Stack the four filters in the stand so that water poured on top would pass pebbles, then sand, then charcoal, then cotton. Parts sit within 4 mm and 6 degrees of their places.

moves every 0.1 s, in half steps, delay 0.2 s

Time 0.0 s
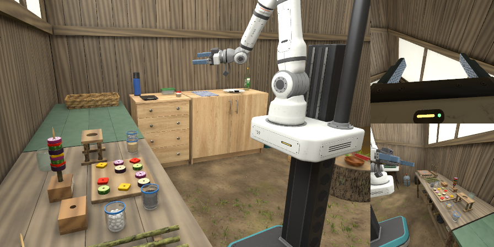C516 R511505586404506526477528407110e598430520

hold
B504500500
B514500500
B526500500
B535500500
B539500500
B539500500
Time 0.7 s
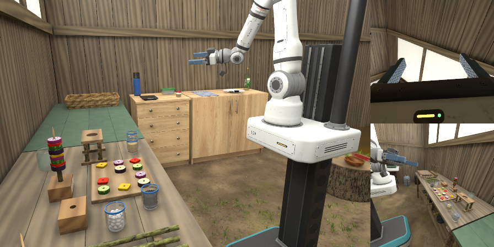C516 R502505581404507526477528407110e589430515

B534500500
B525500500
B512500500
hold
hold
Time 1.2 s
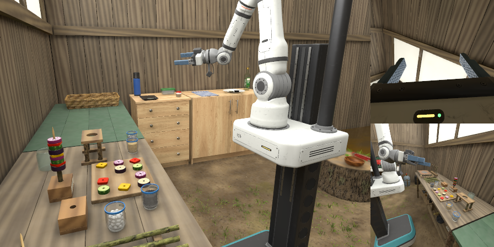C516 R489506574404507526477528407110e576430509

R499500498
R492504493501498497500
R486510487502494495500
R477518474502488492500
R466528459502482487500
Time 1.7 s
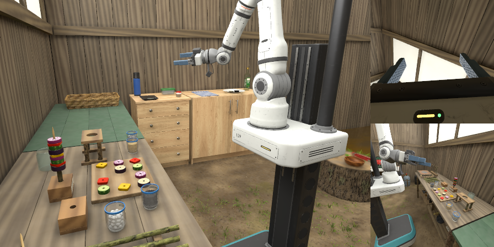C516 R488506573403508524479529406110e575430509

R460536447505476484500
R455542438507470480500
R452550426510466476500
R452558412513462474500
R453564402515456473500
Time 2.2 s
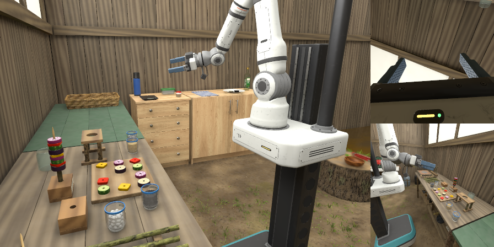C516 R477517558403524502507535407110e570431511

R458570395519452472500
R465576389525450470500
R472580386529446470500
R478580384533442473500
R487582389537438475500
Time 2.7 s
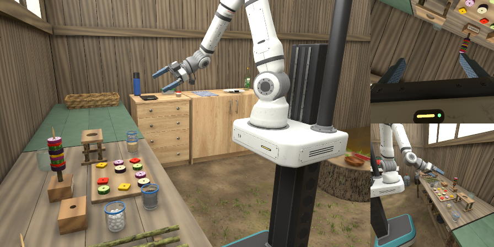C516 R465539526423554467560545434110e559434513

R493582392540436478500
R495580395543434483500
R495576400545432487500
R495570407548432492500
R490564412547430499500
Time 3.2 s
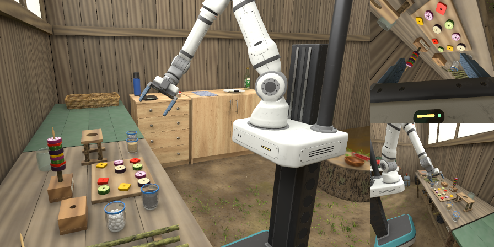C516 R463559500456579457588546494110e543438508

R488558411546428505500
R482554409546430509500
R478546405544430514500
R475540400540430519500
R474534394535430522500
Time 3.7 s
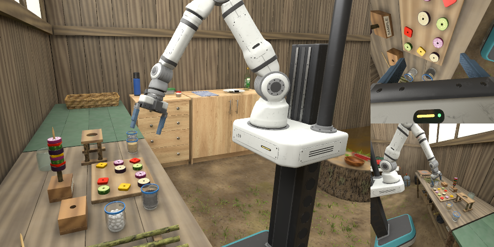C516 R459574475474593474565536567110e529445492

R475528388530432522500
R479522382525434525500
R484518379521438525500
R493516379518440524500
R499512377515444524500
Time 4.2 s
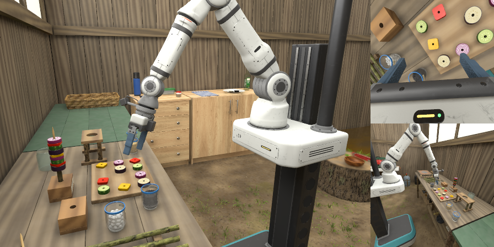C516 R453582444467593482504520598110e523452473

R506510383512450523500
R511506391509454520500
R514504401505460518500
R518504412504466516500
R519504426502472512500
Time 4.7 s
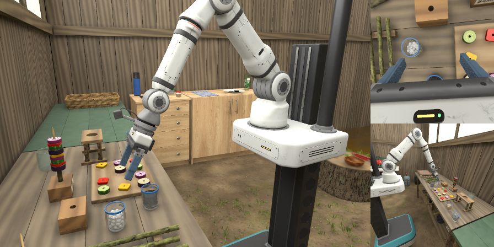C516 R454585414458587474456506590110e524458457

R517502443500478509500
R513502461501484506500
R508500477500490504500
R504500491
hold
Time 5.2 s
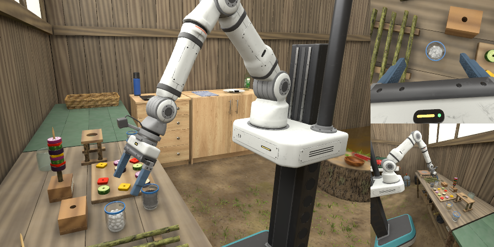C516 R458586400457584468440500580110e525460451

hold
hold
R495516503500502500472
R489532504
R482544505501502497500
R482544505501504497500
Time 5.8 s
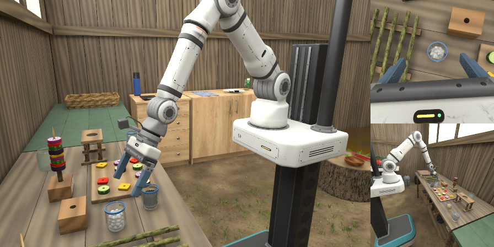C516 R457588401456584468441500580110e523463450

R487536505
R490526503
R495512503
hold
hold
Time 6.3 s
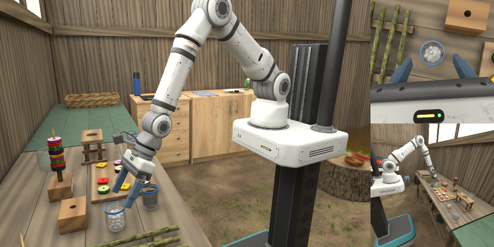C516 R453598401457585469442500581082e518469448

hold
R492518493
R482536487
R477546483
R477544483500500500487
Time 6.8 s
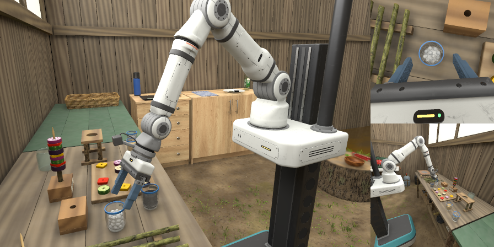C516 R452600401457585469442500581082e516473446

R482536487
R486526492
R493512495
hold
hold
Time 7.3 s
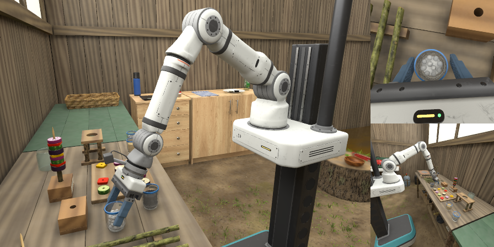C516 R447610397457585469442500581069e512481443

R500500500500500500483
R500500500
hold
hold
hold
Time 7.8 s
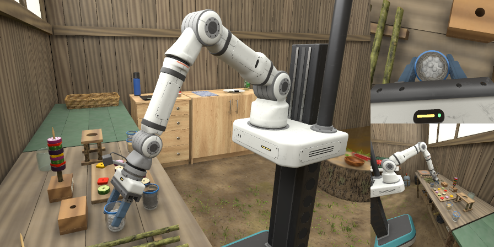C516 R447610397457585469442500581055e512481443

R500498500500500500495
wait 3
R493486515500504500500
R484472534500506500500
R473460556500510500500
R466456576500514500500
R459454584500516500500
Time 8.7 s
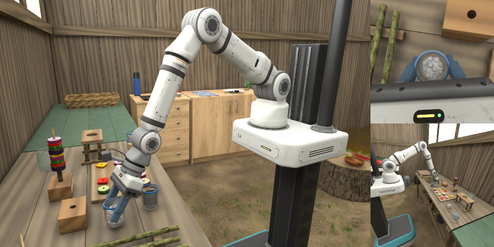C516 R445606402456585470445500583055e512477448

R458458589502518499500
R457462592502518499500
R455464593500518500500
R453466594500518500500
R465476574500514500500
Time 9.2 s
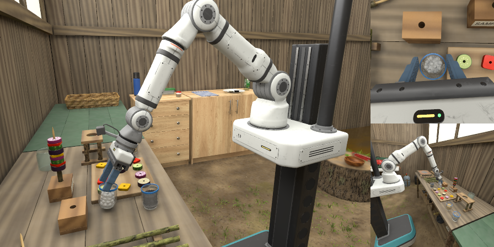C516 R434595425452585478458500591050e510469462

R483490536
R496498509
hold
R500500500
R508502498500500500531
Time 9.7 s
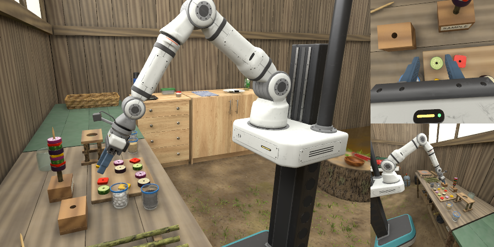C516 R428591437451585482466500594050e510467467

R526508488500496500500
R544512480500494500500
R559518475500492500500
R565522473500490500500
R565522473500490500500
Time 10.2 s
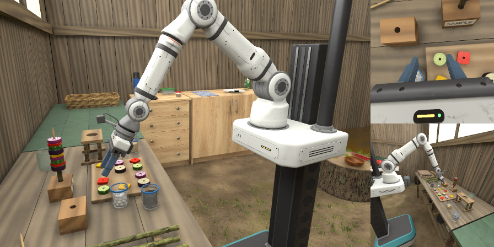C516 R434593434451585480463500593065e512466464

R556518478500492500500
R541512484500494500500
R526508490500496500500
hold
hold
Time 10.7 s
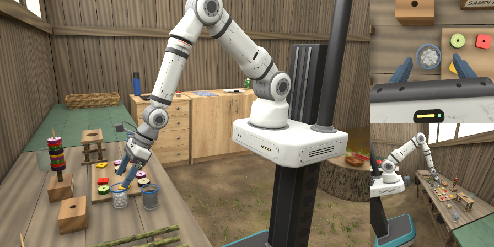C516 R449598428452585477456500590081e514465460

hold
R490516494
R481534490
R475546488
R475544488500500500488
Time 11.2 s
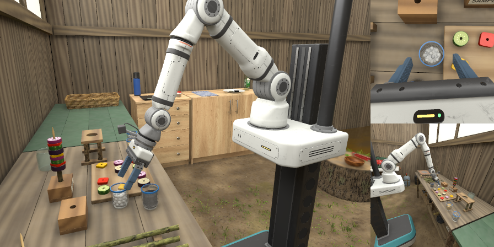C516 R448600427453585477456500590081e512469459

R481536490
R487526493
R494512497
R497502499
hold
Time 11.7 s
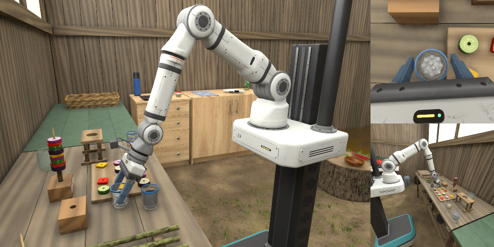C516 R443610424453585477456500590069e507477456

R500500500500500500482
hold
hold
hold
hold
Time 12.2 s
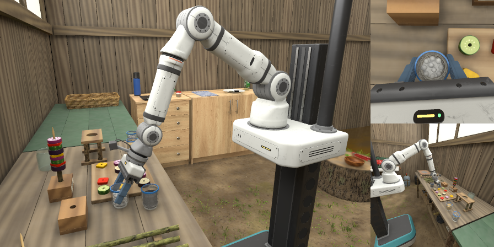C516 R443610424453585477456500590056e507477456

R501500502500500500493
R501500502500500500504
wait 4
R494476510500502500500
R486452524500506500500
R471440548500510500500
R460442568500514500500
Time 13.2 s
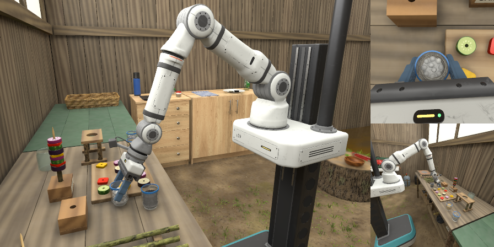C516 R441605427452585477457500591056e508473459

R452450579500516500500
R451456581500516500500
R451460586500518500500
R451462589500518500500
R451466589500516500500
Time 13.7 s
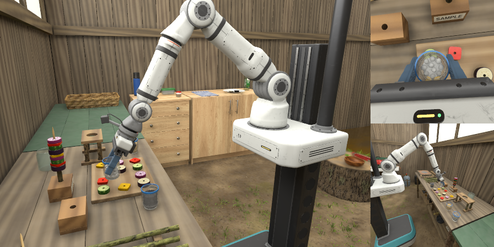C516 R429592447450585484471500596056e509466472

R451468589501516502500
R450470591500516500500
R451470593500518500500
R451472593500516500500
R450476591501516502500
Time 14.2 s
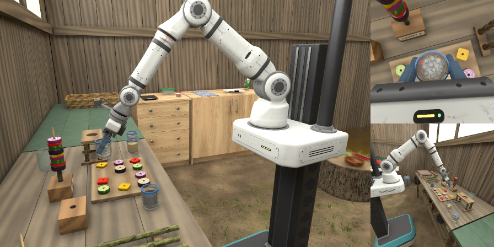C516 R416584471448585493487500599056e508464484

R449478590501516502500
R449480590500516500500
R450480591500514500500
R450480591500514500500
R449478590500514500500
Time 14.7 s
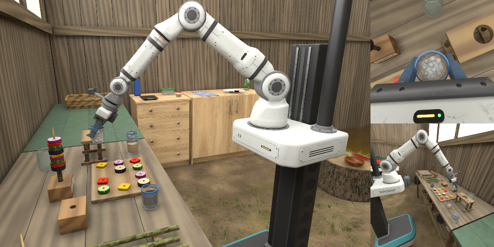C516 R402578496447585500501500600056e504468495

R451480589501514502500
R452486588501512502500
R457492580500512500500
R466498562500508500500
R477502542501506502500
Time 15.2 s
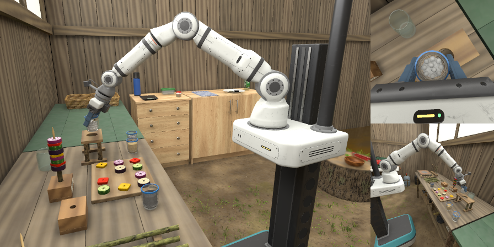C516 R389574519448585506513500599056e499477505

R488502520
R497500506
hold
hold
hold
R503518496
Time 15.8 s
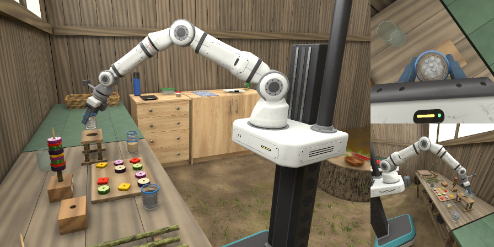C516 R386574525447585508515500599056e497480508

R503536494
R503538496
R502528499
R502520499
R500516500
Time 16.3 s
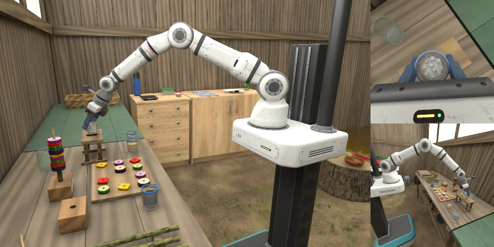C516 R386582524448585508515500599056e496483508

R500516500
R500518500
R500518500
R500516500
R500514500
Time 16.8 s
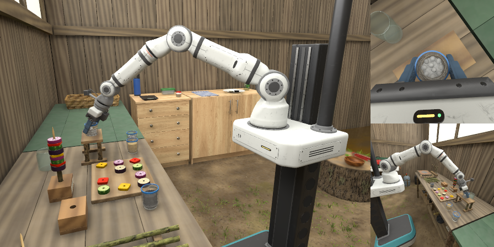C516 R386586524447585508515500599056e494486508

hold
hold
R502508499499500498516
R502502499
hold
hold
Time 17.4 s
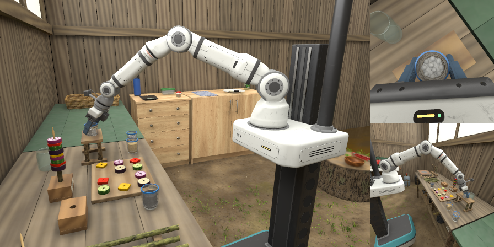C516 R386586524447585508515500599058e494486508

hold
hold
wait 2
R529492498500500500510
R557486492
R576486481500498500500
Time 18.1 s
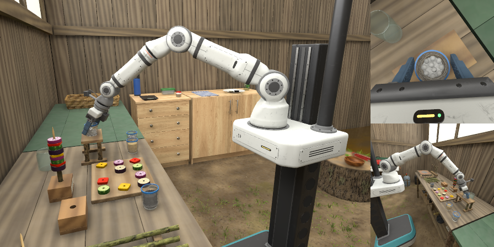C516 R387586524448585508515500599072e495484508

R582494466500496500500
R580500447500494500500
R576502431499492498500
R571502422501488497500
R568504420501486497500
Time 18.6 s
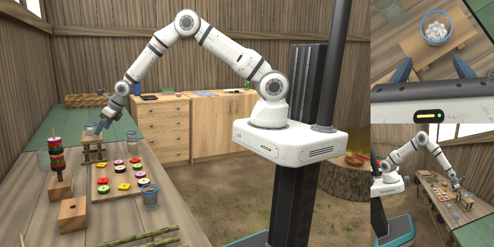C516 R407584515447585506512500599082e505468503

R564504417499486498500
R564504417499486498500
R566504416499484498500
R567504413499484498500
R565506414499484498500
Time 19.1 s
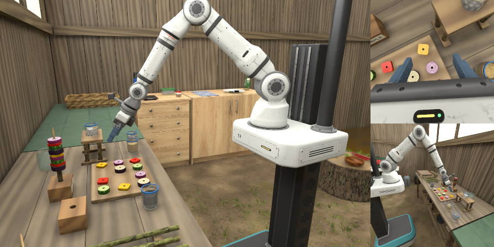C516 R425585493448585500499500600082e512459493

R565508414501482497500
R566512416502482499500
R566514416500482500500
R566514416499480498500
R566516416499480498500
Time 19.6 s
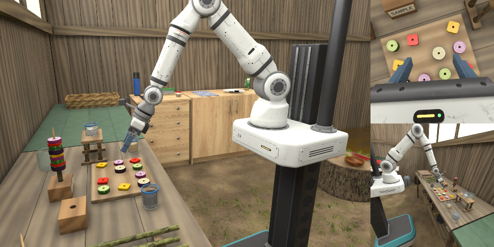C516 R443587470449586492483499599082e517455482

R564518417499480498500
R564520417499478498500
R564518417499478498500
R561518416500478500500
R557518416502478499500
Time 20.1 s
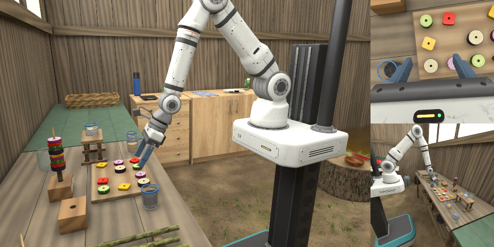C516 R461592448453586482465500594082e521455469

R551518422501478497500
R536516441499484498500
R522516461498490501500
R509510479498494501500
hold
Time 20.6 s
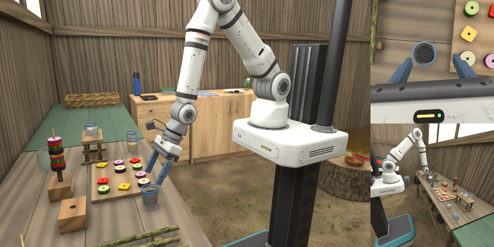C516 R474597429457587475449500586082e523458457

hold
R501500502
R499504498
R490518494
R483534489
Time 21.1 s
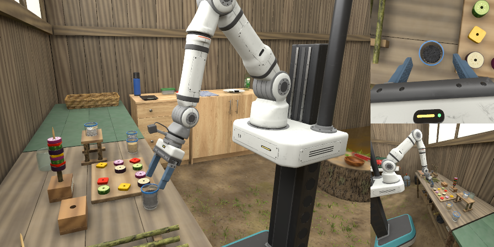C516 R474598427457586474447500585082e523459457

R477546487
R476546486500500500487
R481538490
R489526492
R495514496
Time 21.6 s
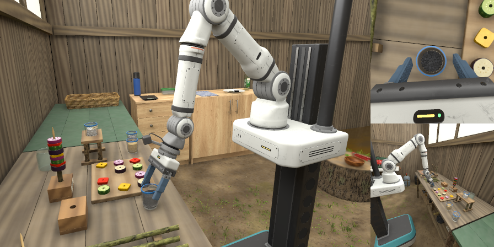C516 R469608424457587474447500585082e516469452

hold
hold
R500498500500500500482
hold
hold
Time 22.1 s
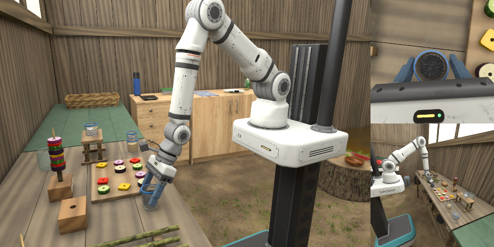C516 R468611423457586474447500585064e515470452

hold
hold
R501500502500500500493
R501500502500500500504
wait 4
R489480513500504500500
R479460528500508500500
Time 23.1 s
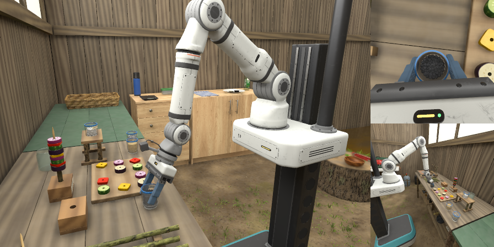C516 R468610423457587474447500585056e515470452

R464444547500512500500
R451440561500516500500
R442440568500518500500
R440442574500518500500
R439446577500520500500
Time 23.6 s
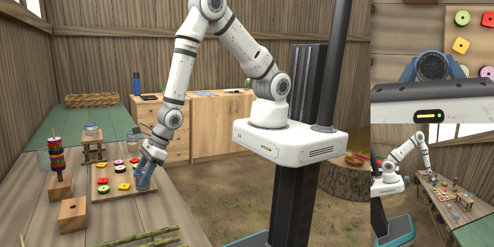C516 R457597436455587479458500591056e517461464

R438450578500520500500
R436454578501518502500
R435460581501518502500
R433462582500518500500
R433464582500518500500
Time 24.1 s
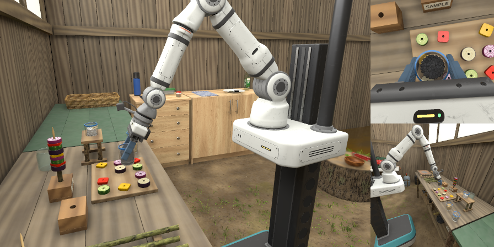C516 R440584457451586487474500597056e518455477

R434466584500518500500
R432466585500518500500
R432466585500516500500
R434466584500516500500
R436464583501514502500
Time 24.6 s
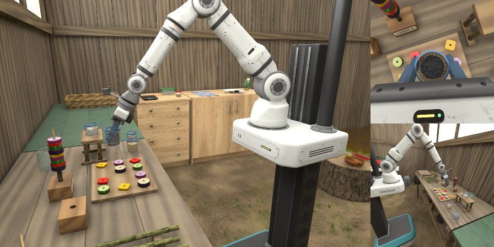C516 R422575479450587495491500600056e515456488

R435464581501514502500
R435466581500514500500
R435466581500514500500
R435470581501512502500
R435472581501512502500
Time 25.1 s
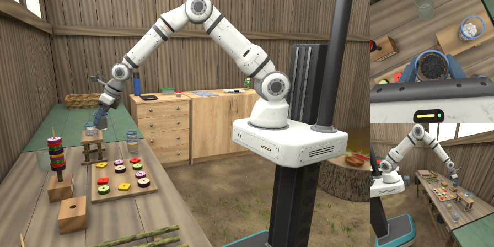C516 R405565501450587502504500600056e510461497

R434480579500512500500
R438488575500512500500
R453496560501508502500
R469500540501504502500
R486502519
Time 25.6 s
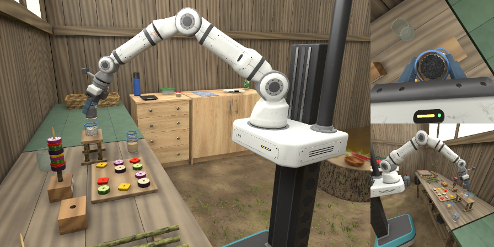C516 R388561522451587507514500599056e502473506

R494500506500502500500
R500498500
R502498499
hold
hold
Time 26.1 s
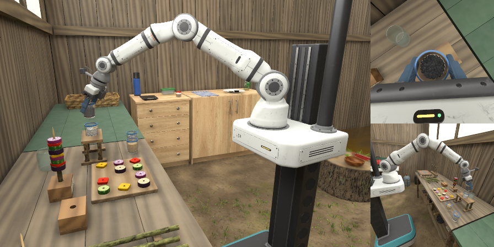C516 R386561524451587507515500599056e500475507

R502518499
R503536501
R500538500
R502528499
R502520499
R501518502
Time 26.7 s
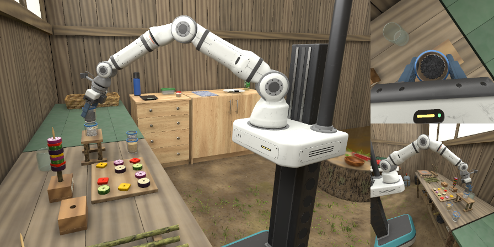C516 R386568524451587507515500599056e498478507

R501516502
R500516500
R500518500
R500522500
R500516500
